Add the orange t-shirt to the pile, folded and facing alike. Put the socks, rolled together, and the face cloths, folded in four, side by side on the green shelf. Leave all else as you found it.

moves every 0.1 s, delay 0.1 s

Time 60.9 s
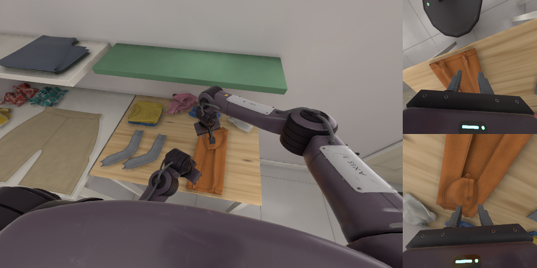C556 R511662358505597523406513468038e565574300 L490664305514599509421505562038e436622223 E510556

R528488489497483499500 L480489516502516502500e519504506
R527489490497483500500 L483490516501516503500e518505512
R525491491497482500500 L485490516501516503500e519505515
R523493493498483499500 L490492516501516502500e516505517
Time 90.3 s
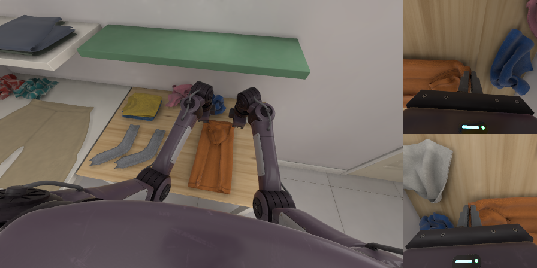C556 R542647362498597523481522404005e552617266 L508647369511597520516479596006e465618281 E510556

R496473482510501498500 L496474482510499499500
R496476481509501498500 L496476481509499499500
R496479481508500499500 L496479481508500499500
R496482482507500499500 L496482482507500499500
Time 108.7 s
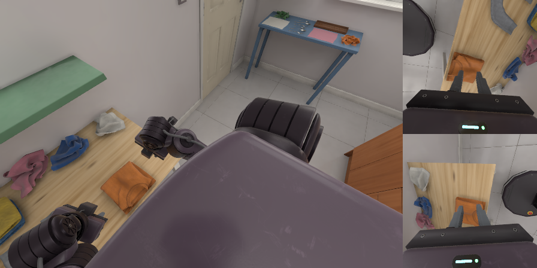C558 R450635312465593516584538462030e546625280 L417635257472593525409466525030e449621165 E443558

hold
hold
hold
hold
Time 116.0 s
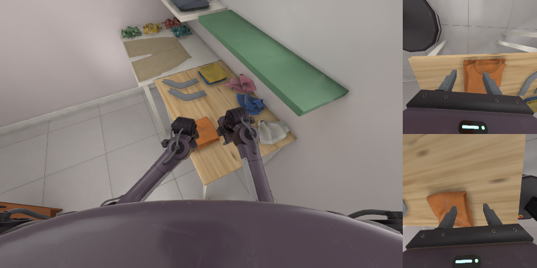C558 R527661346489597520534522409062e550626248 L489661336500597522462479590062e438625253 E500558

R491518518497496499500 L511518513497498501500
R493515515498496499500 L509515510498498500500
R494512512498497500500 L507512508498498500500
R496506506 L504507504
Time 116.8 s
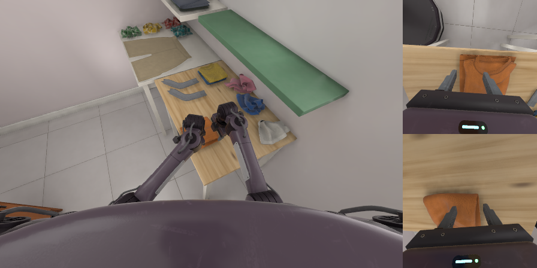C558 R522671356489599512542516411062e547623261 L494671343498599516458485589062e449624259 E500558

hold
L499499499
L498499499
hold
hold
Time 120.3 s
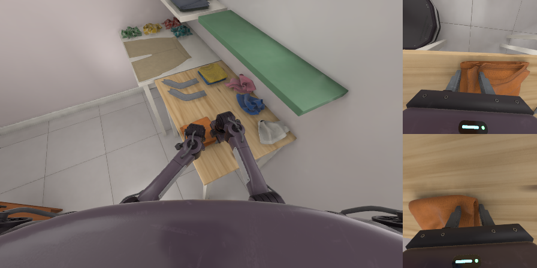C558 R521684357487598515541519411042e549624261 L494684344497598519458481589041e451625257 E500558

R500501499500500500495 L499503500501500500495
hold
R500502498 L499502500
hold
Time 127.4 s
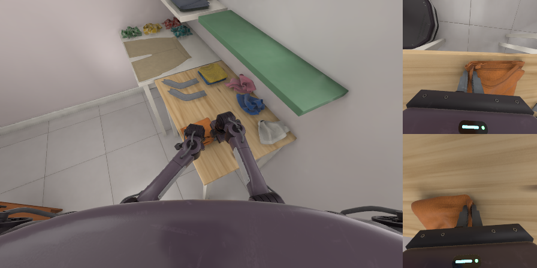C558 R521684357486598516541520411008e549624261 L494684345497598521458480589009e451625256 E500558

hold
L499504497
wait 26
R501503498 L499503498
R500497499501500500500 L498498500500500502500
R499491502503500501500 L497491502502500503500
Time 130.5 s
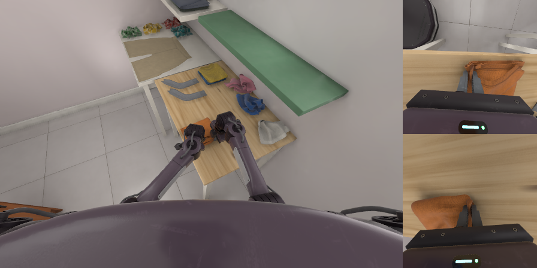C558 R521683357486598516541520411008e549624261 L494683345497598521459479589009e451625256 E500558

R498485504505500502500 L497485504504500503500
R497481505506500502500 L497481505505500503500
R496479506506499503500 L496479506506500503500
R496478507507499503500 L495478507507500504500
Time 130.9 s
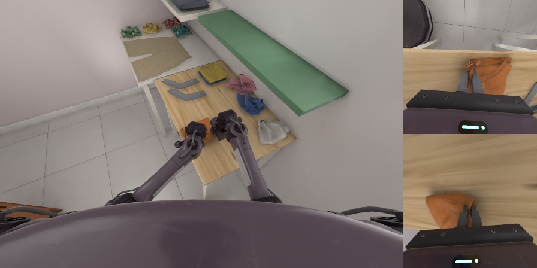C558 R520677359484596523541528413007e549624258 L493677346492596527460472587008e446625259 E500558

R496477509509501503500 L495478509508500504500
R495478510509502504500 L495478510509501504500
R495478510510502505500 L495478511510502504500
R495478511510502505500 L495478512510502505500
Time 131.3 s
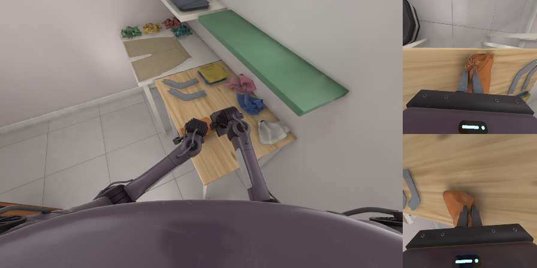C558 R517667363478591535537541417007e548625256 L491667351487591539463459583008e438622264 E500558

R495478511511502504500 L495478513511502505500
R495478512511502504500 L494478514511502505500
R496478510511502505500e498501495 L494478513511503504500
R497477508511503504500e499501494 L495477513511504504500
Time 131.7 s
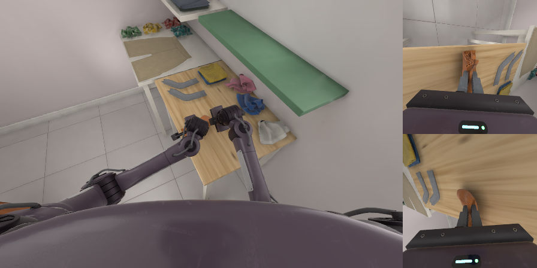C558 R515657368474582550532556424007e549625254 L488658357482582554469443576008e430617273 E500558

R498475507510505503500 L496475513510506504500
R499473507510507503500 L497473513510507503500
R501474507510507503500 L499473513510507503500
R502475506510507503500 L499475512510507503500
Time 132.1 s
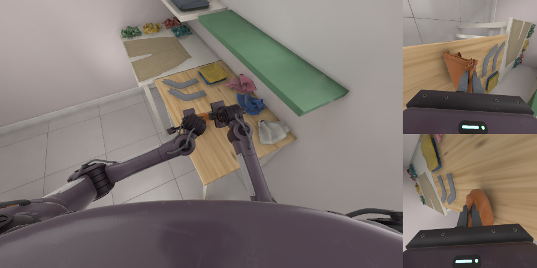C558 R515646372475572564522569431007e550626251 L487647363484572567478431569008e423612279 E500558

R502478505510507503500 L499477512510507502500
R501482503509507502500 L500481511509506502500
R501486502509507502500 L500486509508506502500e496498500
R501490501508507502500 L500490507507507502500
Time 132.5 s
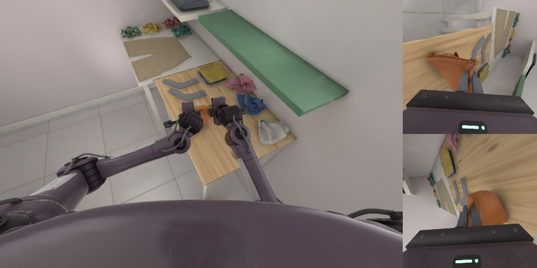C558 R515638374480562576513579440007e556626250 L487638369489562578487421560008e418608282 E500558

R501494499506507501500 L500494505506508502500
R500494498505508500500 L500495506506508501500
R501496497504508500500 L500497504504508500500
R501498496503507500500 L501497503503507500500
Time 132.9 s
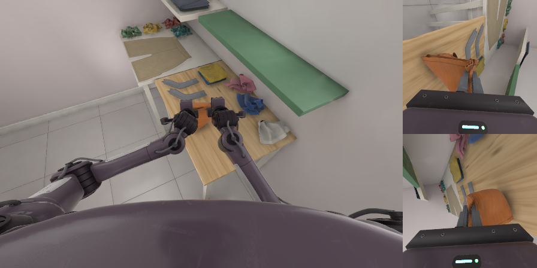C558 R515635374488554583505584446007e560626250 L487635372497555584496416555008e415608279 E500558

R501498496503506500500 L501498502503506500500
R502499496503505500500 L501499501503505500500
hold
R501499498
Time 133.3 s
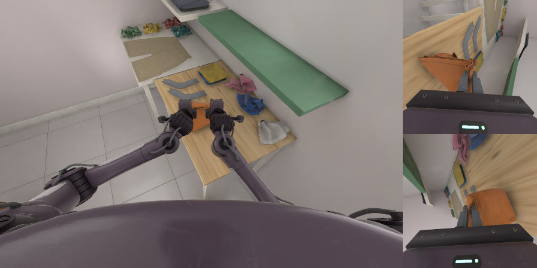C558 R516635373495551586501586449007e562626251 L487635373505552586500414552008e413610274 E500558

hold
L500499499
hold
hold
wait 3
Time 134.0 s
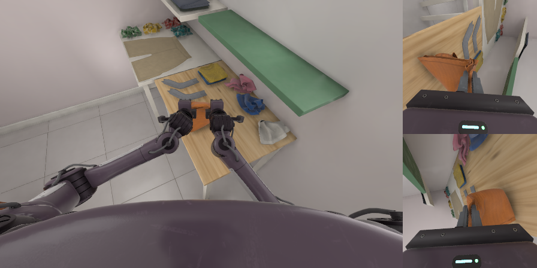C558 R516635373495551586501586449007e562626251 L487635373505552586500414552008e412610274 E500558

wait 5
R498493504500498501500e494500504 L498493502500498501500
R495487510499495500500e491499509 L496486505499496500500
R494484513498494500500 L494483508499494500500
R493485515497493500500 L493484508498492500500
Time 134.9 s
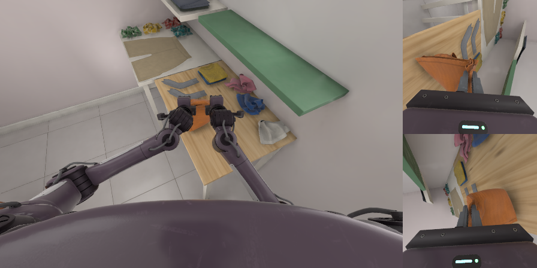C558 R515631376491552585504585448007e560626253 L485631375501553585498415553008e413609276 E500558

R492486517497492500500 L492485509498491500500
R491488518497491500500 L492487510498491500500
R490491520497491500500 L491491510498491500500
R489495522498490500500 L490496511497490500500
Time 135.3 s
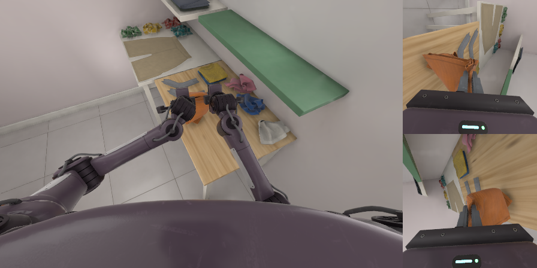C558 R511626384481556580510583445007e554624259 L482626380490556582490417555008e417607281 E500558

R485503525498489500500 L489503512497489499500
R483510527498489499500e489485531 L488508514498488499500
R484514525498489499500e495484531 L489513512498488500500
R489518519497490499500e494486525 L491517509498488500500
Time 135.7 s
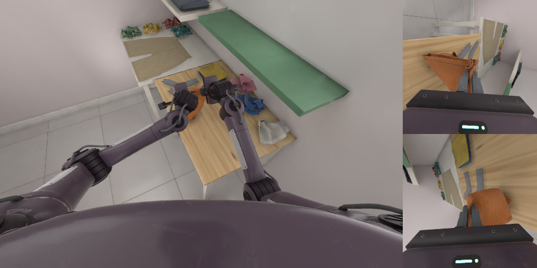C558 R504628396469560574520580444007e547620270 L477628386477559577480419556008e422605286 E500558

R495520504497493499500 L497520500497492499500
R502521491498497499500 L502521491497497499500
R508524480499499499500 L506523481498499499500
R511527474498500498500 L510526474498500499500
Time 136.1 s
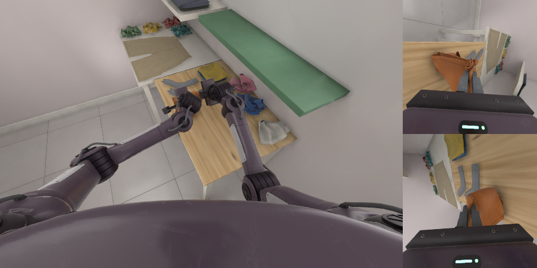C558 R502638397463563568526577443007e546617273 L476638385470563572474422557008e426605288 E500558

R513529472 L513528471498500499500
R513528472498500499500 L513529471497500499500
R513528473497500499500e504508478 L513529473497500498500
R511526475497500499500 L512527475497500498500
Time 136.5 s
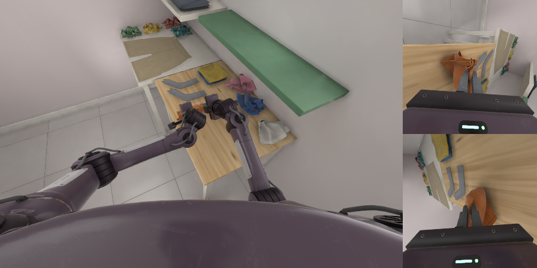C558 R508651385465566566528575440007e550623263 L481650373471566569473425560008e426607286 E500558

R510525476498500499500 L511525476
R511524477498500498500 L510524476498499499500
R511523478497500498500 L511523477497500499500
R510521478497500499500 L511522478497500499500
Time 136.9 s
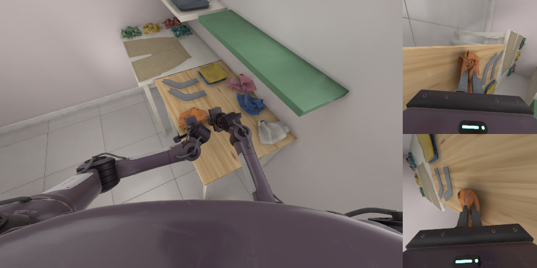C558 R512662375466569564529572437007e553626253 L486662363472569567471428563008e428610283 E500558

R510521479498500499500 L509520478498500499500
R509520479498500499500e503502485 L509519479498500498500
R508517480497500498500e501501488 L509518480496500498500
R508515481496500498500 L508516481495500498500
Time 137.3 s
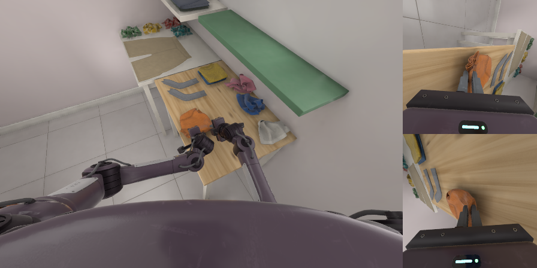C558 R516672366467572561530569434007e555627246 L490672354474572564470431565008e430613280 E500558

R508514483495500498500 L507514482496500498500
R508513484495500498500 L507513483496500498500
R506511486496500498500 L507511485496500498500
R505509488497500498500 L505508488497500498500
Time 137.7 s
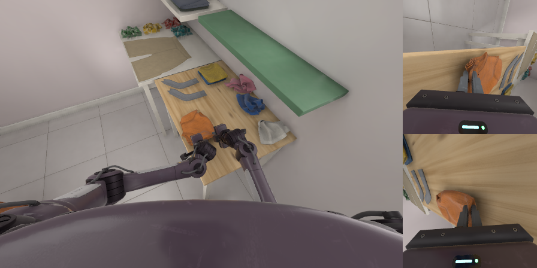C558 R520678359470577556532563430007e557627241 L493678347476577559468436570008e432616276 E500558

R503504493 L502504493
R501501497
L500500499
hold
R500499499500500500509 L500499499500500500510
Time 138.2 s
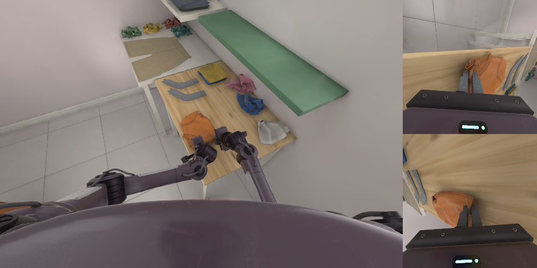C558 R521680357471579554533562429007e558627240 L494680345477578558467438571008e433618274 E500558

L500499498500499500508
L500499497
R500499498 L501498497
R501498497500499500510 L501498497499500500508
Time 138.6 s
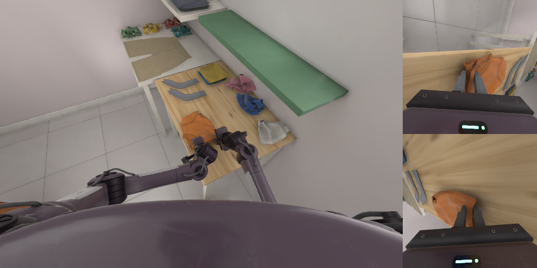C558 R521680357471579554533562428016e558627240 L494680344477578557467438571018e433617274 E500558

R501498497 L501498497
R501498497 L502497496
R501497496 L502496495
R502495494500500499500 L502495494
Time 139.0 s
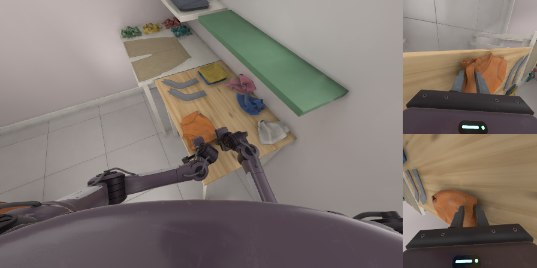C558 R521679356470579554534562429026e558627239 L495679343476579557467439572026e433617274 E500558

R505493490498500498500 L504494488498500499500
R508493485496500498500 L507492482496500498500
R510491481495500498500e497500489 L508491479495500497500
R512489479495501498504e496500488 L506489480495501497504
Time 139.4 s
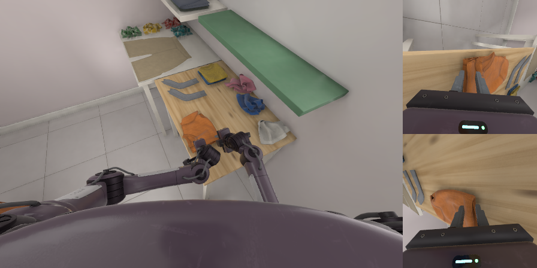C558 R524677351472582551535558426026e559627236 L498676337478582554465442574026e432617275 E500558

R511488482494505498500e498500490 L500488486494504498500
R510487487493509497500e500499495 L493487494493508499500
R510485489493510497500 L486486497493509499500
R511484491494510497500 L481484497493510499500
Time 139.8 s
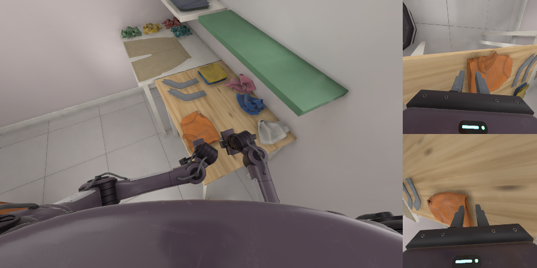C558 R529671344480587545530549418027e558627231 L496671333485587547470451582027e428618271 E500558

R512483492494510497500 L476482498494510499500
R513482494494510498500 L473482500494509499500
R512482496494509498500 L470482502494508500500
R511482498494509498500 L468482503495507500500
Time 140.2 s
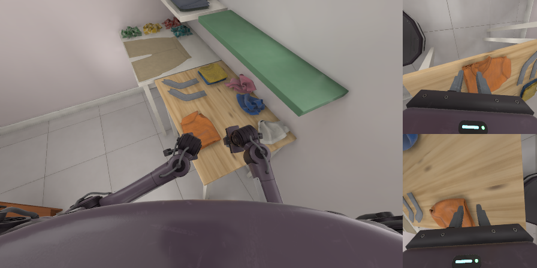C558 R535664341489591539518540410030e559627232 L486664333493592539482460590030e423621257 E500558

R511483499495508498500 L467483505495507499500
R510484500496507498500 L468484507495506499500
R509486500496506498500 L470486507496505500500e515505490
R507487501497505498500 L474488507498504500500
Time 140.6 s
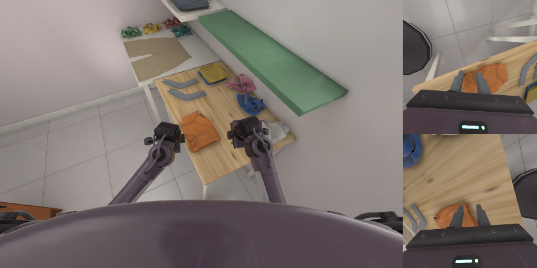C558 R539657341496594533508533406030e560627237 L472656335498595532491468594030e428625244 E500558

R504492501498503499500 L485492505499503500500
L495497501
hold
hold
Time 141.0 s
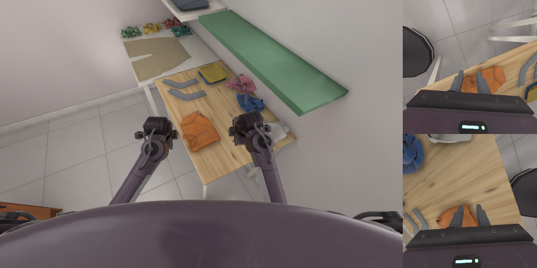C558 R541654341498595531505531405030e560627240 L466654337499595531495469595030e431626242 E500558

hold
hold
L501499499
hold
L501499499
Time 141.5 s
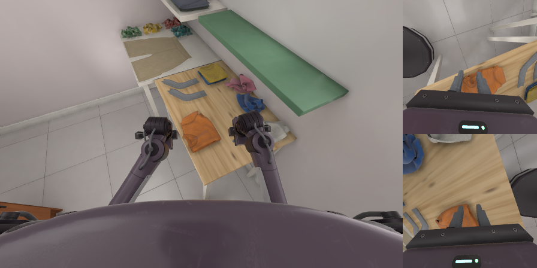C558 R541654341498595531505531405030e560627240 L466654337499595531495469595030e431626242 E500558

hold
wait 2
B501504496
B502510489
B504517481
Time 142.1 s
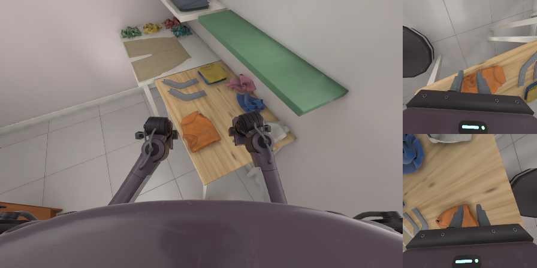C558 R541654342498595531505531405030e560627240 L466654337498595531495469595030e430626243 E500558

B506524473
B507530466
B509536459
B510541453
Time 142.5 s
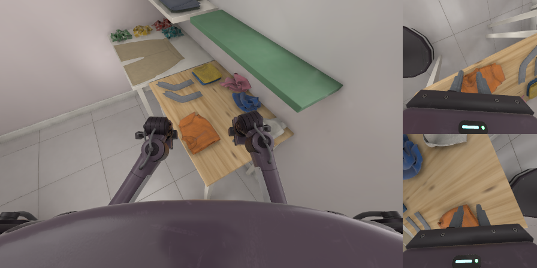C558 R540654342498595531505531405030e559627240 L466654337498595531495469595030e430626243 E500558

B512547447
B514551442
B515555437
B516558433
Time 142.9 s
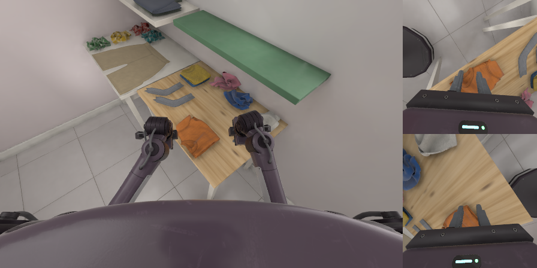C558 R541654342498595531505531405030e559627241 L466654337498595531495469595030e430626243 E500558

B517561430
B518563427
B518564426
B518564425
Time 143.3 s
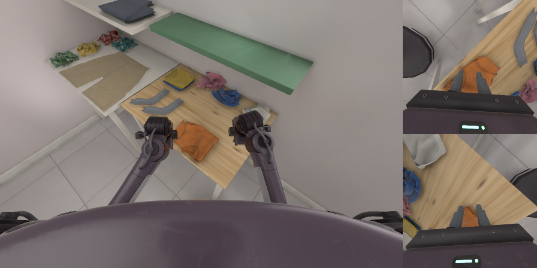C558 R541654342498595531505531405030e560627240 L466654337499595531495469595030e431626243 E500558

B518565425
B518564426
B518563428
B517560430
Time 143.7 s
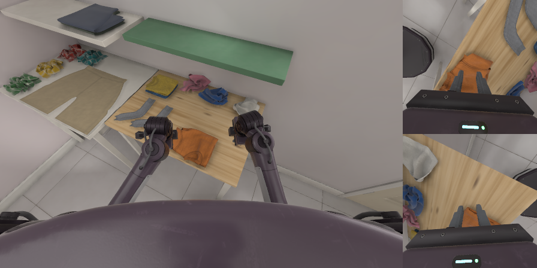C558 R541654342498595531505531405030e560627240 L466654337499595531495469595030e431626243 E500558

B516557434
B515554438
B513550442
B511545448
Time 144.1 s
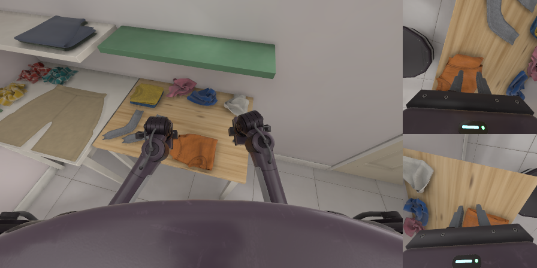C558 R541654342498595531505531405030e560627240 L467654337499595531495469595030e431626243 E500558

B510540454
B509535460
B507529467
B505522475
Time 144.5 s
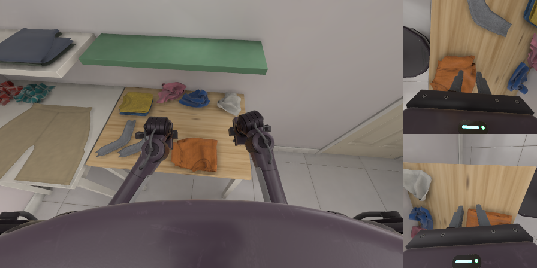C558 R541654342498595531505531405030e561627240 L467654337499595531495469595030e432626243 E500558

B503515482
B502509490
hold
hold
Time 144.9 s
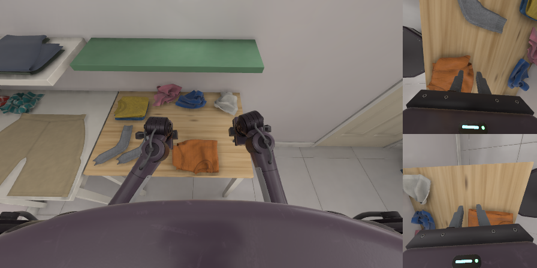C558 R541654341498595531505531405030e561627239 L467654337499595531495469595030e431626242 E500558

hold
hold
hold
hold
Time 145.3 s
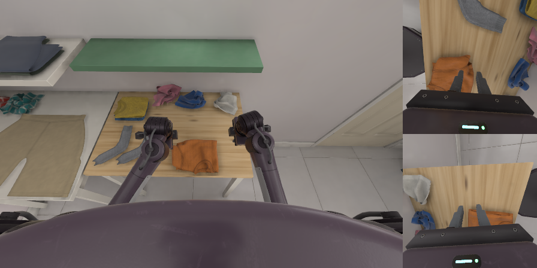C558 R541654341498595531505531405030e560627240 L466654337499595531495469595030e431626242 E500558

R496502489498501500508 L505503491498501500508
R492506479496501501500 L510506483496502499500
R488509472494502501500 L514509477494502499500
R485512469493503501500 L517512475493502499500
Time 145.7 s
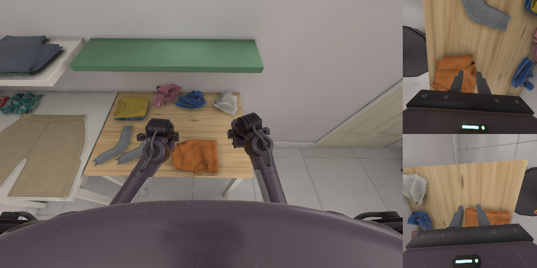C558 R539655337498596528505528404030e560627237 L469655333500596528496472596030e431626241 E500558

R484515469493503501500 L519516474492503499500
R482518469492503501500 L521518474492504498500
R481520471491503501500 L522520475491504498500
R481521474491502501500 L521521477491503499500
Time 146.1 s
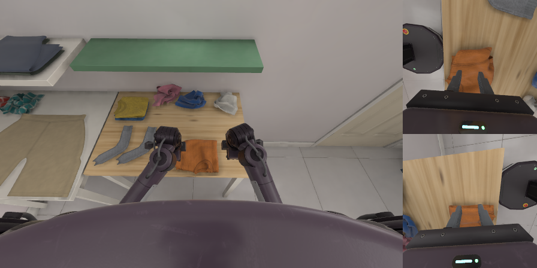C558 R532662324498599517500517401038e562627231 L477662323502599517500483599038e433626237 E500558

R481521477490501501500 L521520480491502500500
R482521481488501501500 L519520483491501500500
R484518486489500501500 L516518487492500500500
R487515489491499500500 L513515490494500500500
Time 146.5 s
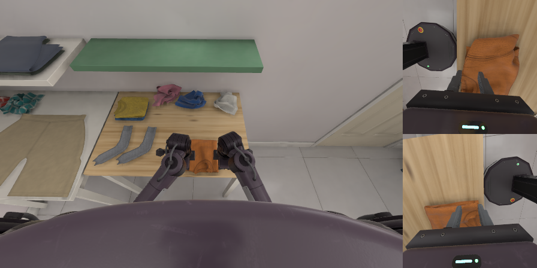C558 R524672314497600501497501400038e558627230 L486672314503600503503497600038e439627237 E500558

R493509493 L507508494497500500500
R498502498499500500500
hold
L500499499
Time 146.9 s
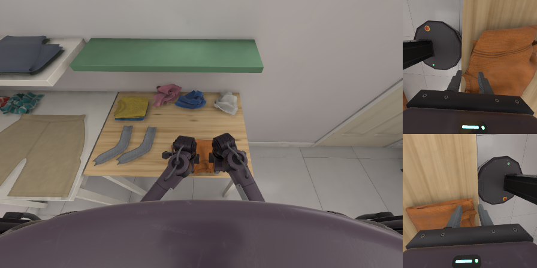C558 R520676311497600493498493400038e555627231 L489676311503600497503503600038e442627237 E500558

hold
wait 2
R501500499
hold
hold
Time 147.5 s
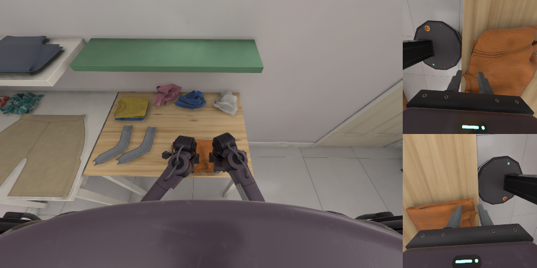C558 R520676312497600493498493400038e555627231 L489676312503600497503503600038e442627237 E500558

hold
R500503500 L500504500499500500500
R500507501 L500508500
R500509501499500500500 L500511501
R499509501 L501512501499500500500
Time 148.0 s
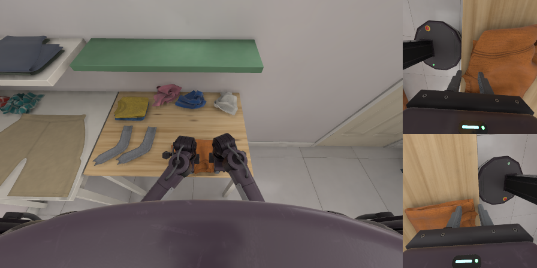C558 R520678312497600493498493400038e555627232 L489678312503600496503504600038e443627237 E500558

R498509500499500500500 L501511501
R499508500 L500509501
hold
L500501499
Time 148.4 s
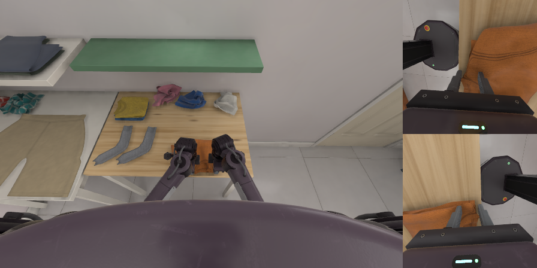C558 R520682312497600491498491400038e554627233 L490683313503600495503505600038e445627237 E500558

hold
R500500499
hold
L500500499
R500501499
L500501499
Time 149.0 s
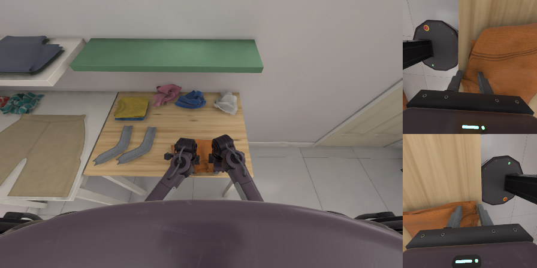C558 R520682313497600491498491400038e554627233 L490683313503600495503505600038e446627237 E500558

hold
hold
L500501499
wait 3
R499501499500500500495 L499501499499500500495
hold
